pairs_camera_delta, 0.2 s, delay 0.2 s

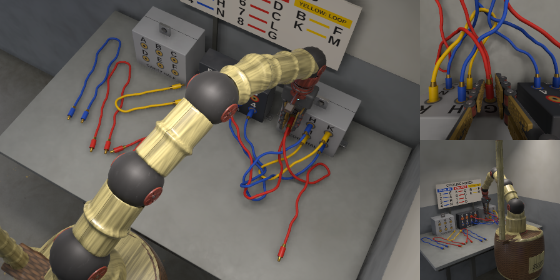R 247 -53 1561, -7 55 83, -88 -42 21, 22. Base. Camera 1450, 2 -50 -87

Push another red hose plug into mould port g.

position x=-2 y=+2 z=-1 rotation rx=+6.5 ry=+4.1 rz=-0.5 grip=-22 | base forward=+0 left=+0 turn_left=+0.0
